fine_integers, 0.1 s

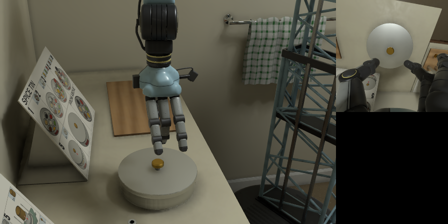R 700 2 188, 3 4 -100, 39 92 5, 66, tips 0 -46 176, 30 117 163, 0 43 178, -30 120 161. Camera 1235 704 711, -55 -69 -47, -78 62 2
70032,244,18788,6153,30608,720,6582,0,-4597,17580,3034,11747,16255,0,4315,17783,-3034,11987,16133

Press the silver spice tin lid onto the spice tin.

70040,199,21218,6171,30674,702,8748,0,-5795,17580,3034,12375,15797,0,5461,17784,-3034,12407,15743
